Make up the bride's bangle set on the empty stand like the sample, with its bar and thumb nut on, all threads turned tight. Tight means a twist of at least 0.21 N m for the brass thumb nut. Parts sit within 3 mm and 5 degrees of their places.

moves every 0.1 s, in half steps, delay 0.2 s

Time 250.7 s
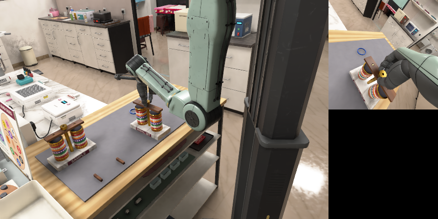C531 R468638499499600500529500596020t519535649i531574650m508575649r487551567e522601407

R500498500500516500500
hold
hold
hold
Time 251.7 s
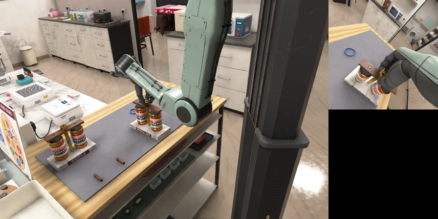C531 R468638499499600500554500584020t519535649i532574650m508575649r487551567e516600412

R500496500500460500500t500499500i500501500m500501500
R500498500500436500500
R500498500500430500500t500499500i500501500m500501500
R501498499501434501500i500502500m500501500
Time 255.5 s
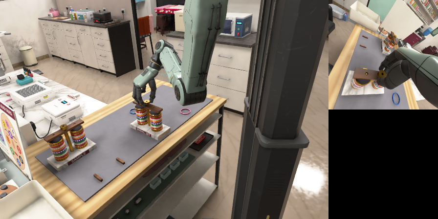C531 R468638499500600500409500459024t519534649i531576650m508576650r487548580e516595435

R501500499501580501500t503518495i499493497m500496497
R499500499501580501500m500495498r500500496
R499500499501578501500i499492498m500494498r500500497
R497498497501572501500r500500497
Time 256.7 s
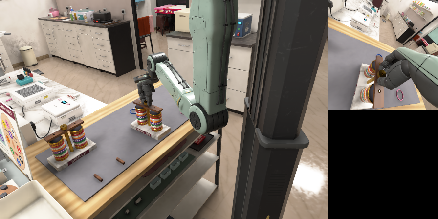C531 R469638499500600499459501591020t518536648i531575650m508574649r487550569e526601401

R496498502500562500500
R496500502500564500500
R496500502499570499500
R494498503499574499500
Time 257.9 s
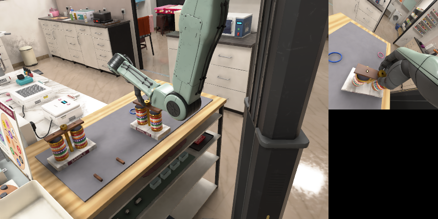C531 R468638499500600500581500559020t518536648i531575650m508574649r487551567e508598419

Rt506517496i498492498r500501500
R496498504500498500500t504512497i499494498m499496498
R496498507500492500500t501503499i500498499m500499499r500499500
R496498507500482500500t500499500i501500500m500501500r500499500
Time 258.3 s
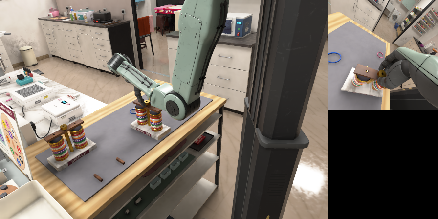C531 R468638499500600500581500558020t518535649i531575650m508574649r487551567e508598420

R496498507499458501500i500501500
R496500504499436501500t501500500i500502500m500501500
R499500501500426500500t501500500m500501500
R500500497501424499500t500498499i500504500m500503499
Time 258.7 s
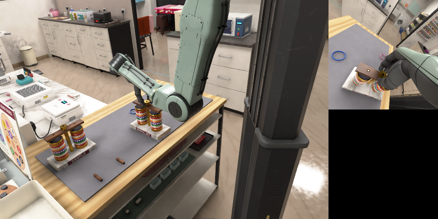C531 R468638500500600499570501571024t517533649i531575650m508576650r487551567e511599417

R501500499501428501500t500496499i500505500m500506500r500499504
R500500500501430501500m500505500r500498507
R500500500500432500500t501498500r500498509
R501500499500436500500t501500500r500499507
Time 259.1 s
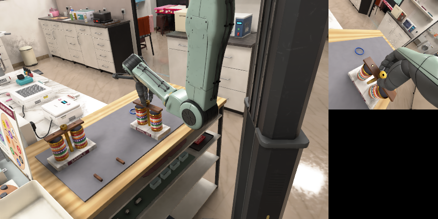C531 R468638500500600499522501598030t519530648i531580650m508579649r487551568e521601408

R500500500501440501500t501502500r500500505
R501502499501442501500r500500503
R500500500499442501500
R501500501499442501500
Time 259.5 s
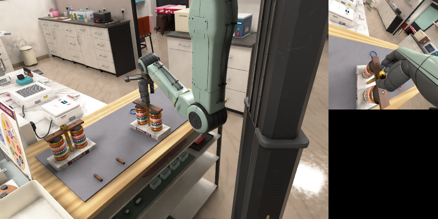C531 R468638500501600500473500596034t519529648i531582650m508582649r487549578e526601402

R501500501500442500500
R500500500500440500500t499501501
R500502500500436500500
R500502500500434500500
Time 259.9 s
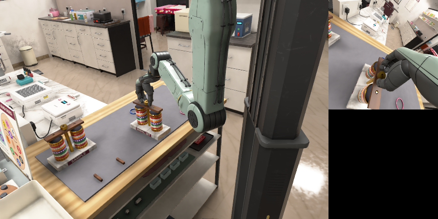C531 R468637500501600500434500575033t520530648i531582650m508582649r487549579e525601404

R500500500497430500500
R501500501497428500500
R500500503499426499500t500501499
R500500500499424499500
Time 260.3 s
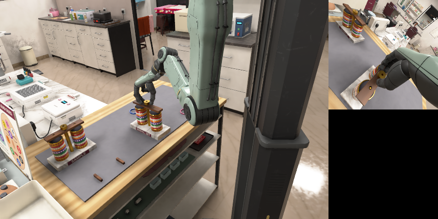C531 R468638499500600501406500534033t519530649i531582650m508582649r487549579e522600414

R500500500499424499500
R500500500499432499500t500499500
R501500499499444499500
R501500499499462499500
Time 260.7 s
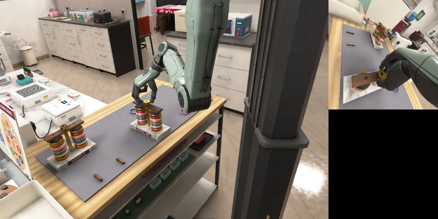C531 R468638500500600501402500478032t519531648i531582650m508582649r487549579e518597430

R499500499499482499500
hold
hold
hold
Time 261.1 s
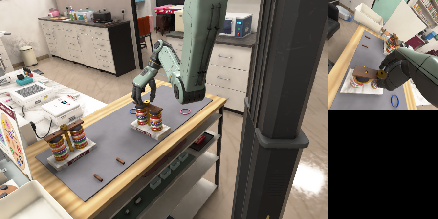C531 R468638500500600501413500450032t519530648i531582650m508582649r487549579e515594438

R503500497499502499500t500502500i500498500m500498500
R504502496497506500500t500505500i500494500m500495500
R503502497497512500500t500509500i500491500m500492500
R501500499500520500500t500504500i500495500m500496500
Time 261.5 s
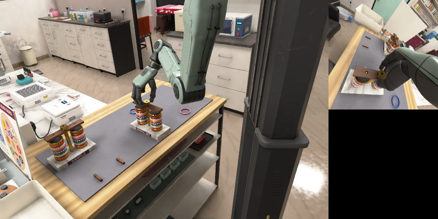C531 R468638499500600500413500451031t519531648i531581650m508581649r487549579e515594438

R501500499501542499500t501498500m500496500
R501500499500566500500t501504499i499498499m500499499
R500500500500578500500t502510497i499495498m500496498r500500498
R500500500500580500500t502516496i498493498m500493497r500500496
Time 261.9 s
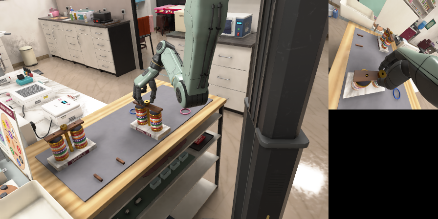C531 R468638499501600499404501474024t519533649i531576650m508576650r487549579e517596433

R500500500501580501500i499493498
R500498500503580500500r500500497
R500498500503574500500i499493498r500500497
R500498500501566501500r500500497
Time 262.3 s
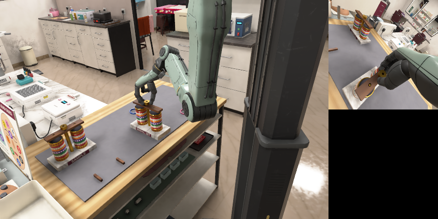C531 R468638499500600498406501534020t519536648i531574650m508576649r487549576e521600416

R500498500501562501500r500501497
R500498500501560499500r500501497
R500498500501558499500
R499498501500558500500r500501497
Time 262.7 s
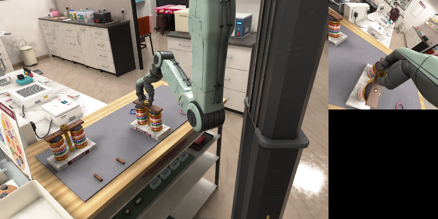C531 R468638499500600499434500575020t519536648i531574650m508575649r487549572e525601404

R500498500501558501500
R500498500501558501500
R500498500500558500500r500501498
R499498501499560499500
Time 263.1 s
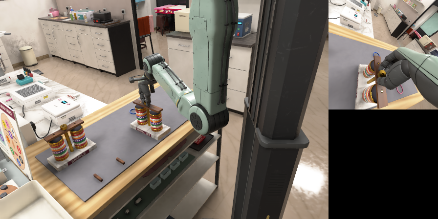C531 R468638499499600500473500596020t519536648i531574650m508575649r487550569e527601401

R499500501499564499500
R500498500500568500500
R501498501500568500500
R501498501499556499500
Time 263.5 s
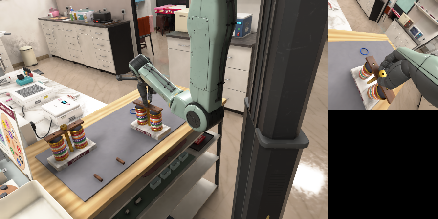C531 R468638499499600500520500598020t519536648i531574650m508575649r487551567e524601405

R500498500499540499500
R501498501499520499500
hold
R501498501500500500500
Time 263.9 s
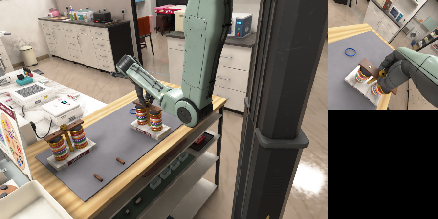C531 R468638499499600501554500584020t519536648i531574650m508575649r487551567e517600412

hold
hold
R500498503497494500500t502509498i499496499m500496499
R500498503496484499500t500502500i500499500m500499500
R499498501499458499500t500499500i500501500m500501500
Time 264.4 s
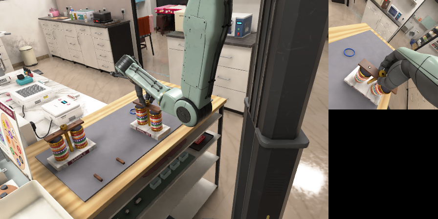C531 R468638499499600501555500584020t519535648i531574650m508575649r487551567e516600412

R499498501500434500500
R500498500500430500500i500501500m500501500
R501500499500434500500t500500499i500502500m500501500
R503502500500436503500t499498499i500504500m500504500
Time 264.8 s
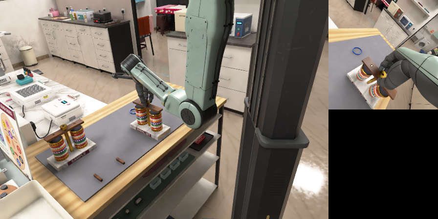C531 R468638499501600499528501596024t519533649i531574650m508577650r487551567e521601408

R503502500500438503500t499497500i500504500m500504500
R503500500500440500500t499497500i500503500
R500500500500442500500t500499500i500503500m500502500r500499504
R500500500501444501500r500497507
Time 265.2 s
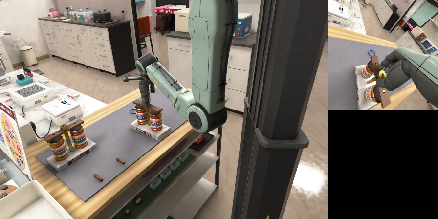C531 R468638499501600499480501598029t519531648i531578650m508580650r487551567e526601402

R500500500501444501500t501501500r500497508
R500500500499442501500i499501500r500499507
R500500500497438500500r500500506
R500502500500436500500
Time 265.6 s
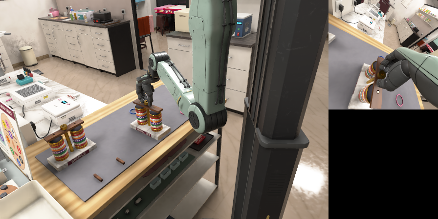C531 R468638499501600500440500580032t519530648i531581650m508581650r487548573e526601402

R501500501500432500500
R501500499499428499500
R500500500499424499500
R501500501499422499500
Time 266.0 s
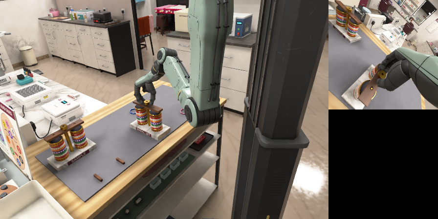C531 R468638499501600501409500542032t519530648i530581650m508582650r487548579e523600411

R501500501497420500500
R500500500497422500500
R500500500499436499500
R500500500499454499500
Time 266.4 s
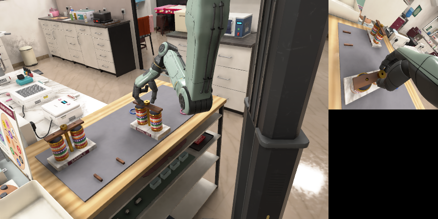C531 R468638499500600501401500484032t519530648i530581650m508582650r487548579e519598427

R500500497499476499500
hold
hold
hold
